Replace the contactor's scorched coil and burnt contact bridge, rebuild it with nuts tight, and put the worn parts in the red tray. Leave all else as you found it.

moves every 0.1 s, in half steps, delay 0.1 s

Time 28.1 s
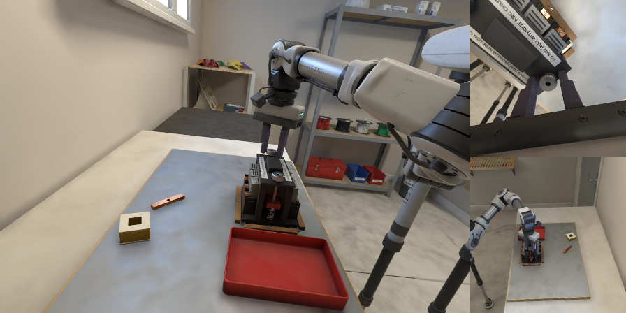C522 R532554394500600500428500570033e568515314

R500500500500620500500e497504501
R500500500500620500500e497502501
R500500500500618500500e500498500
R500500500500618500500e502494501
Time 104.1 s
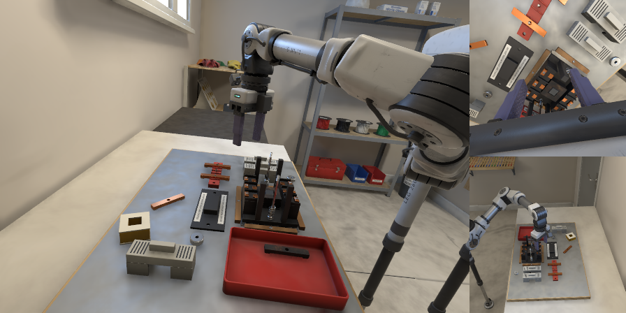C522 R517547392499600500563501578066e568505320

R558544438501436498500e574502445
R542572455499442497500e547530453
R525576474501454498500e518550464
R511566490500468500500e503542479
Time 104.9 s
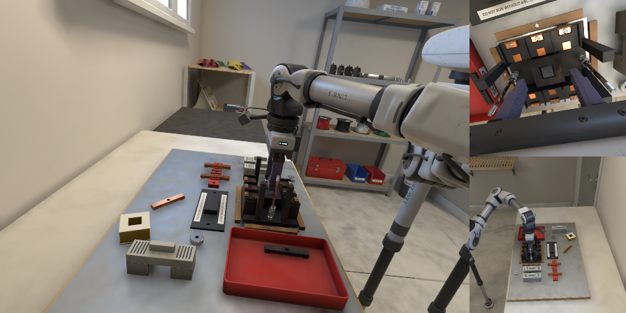C522 R532566377500600500502500600066e583514304

R500500500
hold
hold
hold
R500512500
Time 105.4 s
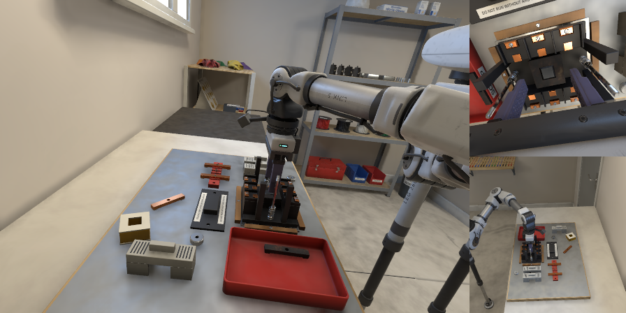C522 R532566377500600500502500600066e583514304

R500522500
R500528500
R498528499
R500524500
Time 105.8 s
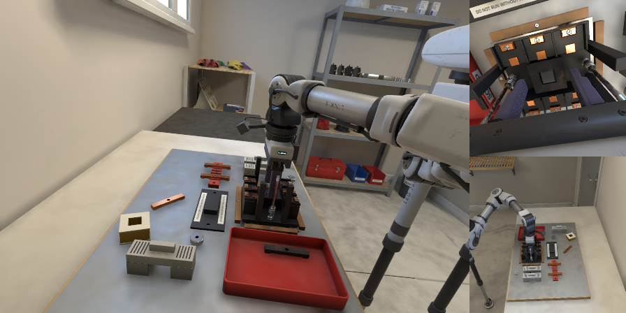C522 R531572377500600500502500600066e583516303

R500518500
hold
hold
R500500500500500500476
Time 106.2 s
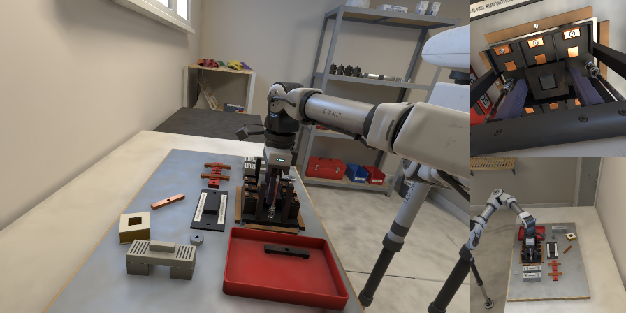C522 R531574377500600500502500600066e583517303

hold
hold
hold
hold
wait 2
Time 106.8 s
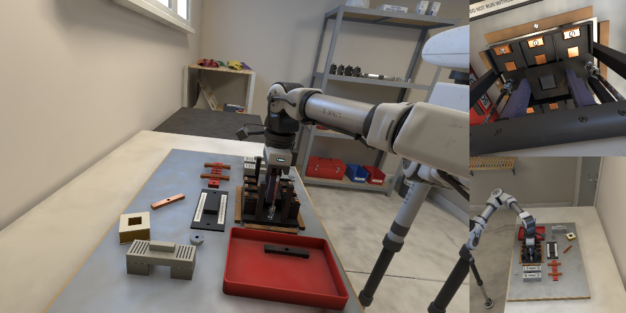C522 R531574377500600500502500600054e583517303

hold
R500470500500500500490
R500436500
R500404500
R499388497
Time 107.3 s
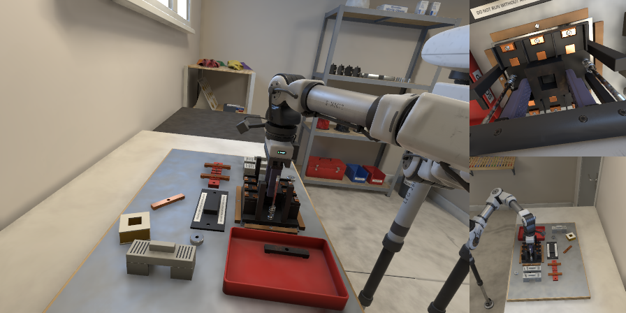C522 R531565377500600500502500600054e584511304

R498398475
R495422447500502500500
R492456415
R490484395
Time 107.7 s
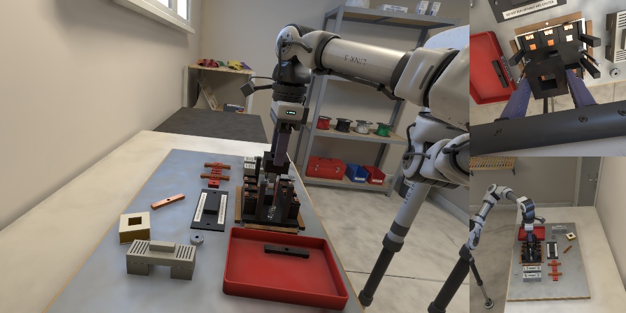C522 R531546369500600500503500600054e591507303

R489496386500502500500
R489498386
R490504389498502499500e549516478
R490516393498502499500e550502485
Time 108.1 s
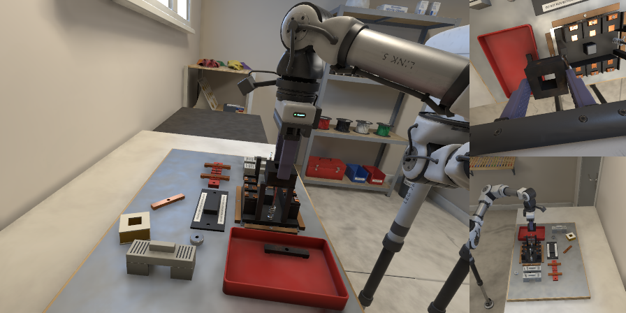C522 R529545348500600501504499600054e599512298

R492546414e542516484
R494576438499502502500
R498582466
R499568487500502500500
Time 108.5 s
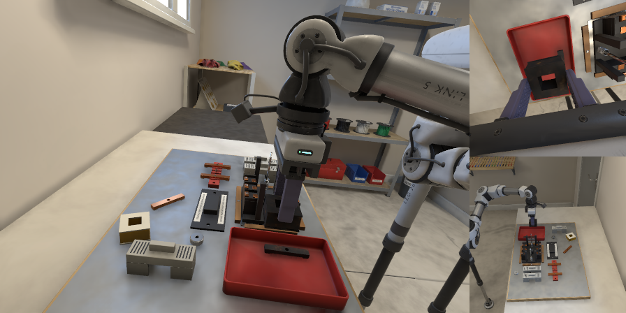C522 R528555329500600500505500600054e608517294

R501546498
R500528500
R500512500
hold
